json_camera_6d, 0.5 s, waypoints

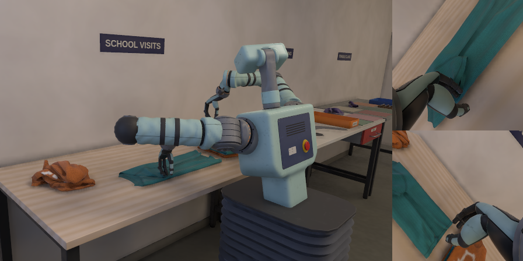R 74 -63 1562, 2 98 17, -78 -9 62, 24, tips 12 21 105, 18 58 106, 3 57 106. L -115 174 1370, 18 98 -3, 63 -14 -76, 24, tips 13 -20 104, 18 -57 106, 3 -58 105. Base. Camera 1336, 5 -97 -24
{"right": {"position": [0.074, -0.063, 1.562], "rotation": [-0.623, 0.150, -0.768, -0.782, -0.092, 0.617], "gripper": 0.024, "thumb": [0.012, 0.021, 0.105], "index": [0.018, 0.058, 0.106], "middle": [0.003, 0.057, 0.106]}, "left": {"position": [-0.115, 0.174, 1.370], "rotation": [0.754, -0.119, 0.646, 0.630, -0.144, -0.763], "gripper": 0.024, "thumb": [0.013, -0.020, 0.104], "index": [0.018, -0.057, 0.106], "middle": [0.003, -0.058, 0.105]}, "base": [0.000, 0.000, 0.000]}

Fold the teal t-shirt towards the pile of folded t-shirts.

{"right": {"position": [0.074, -0.063, 1.562], "rotation": [-0.623, 0.151, -0.767, -0.782, -0.092, 0.617], "gripper": 0.024, "thumb": [0.012, 0.021, 0.105], "index": [0.019, 0.058, 0.105], "middle": [0.003, 0.057, 0.106]}, "left": {"position": [-0.126, 0.145, 1.367], "rotation": [0.877, -0.076, 0.475, 0.475, -0.016, -0.880], "gripper": 0.025, "thumb": [0.013, -0.020, 0.104], "index": [0.019, -0.057, 0.106], "middle": [0.003, -0.058, 0.105]}, "base": [0.000, 0.000, 0.000]}
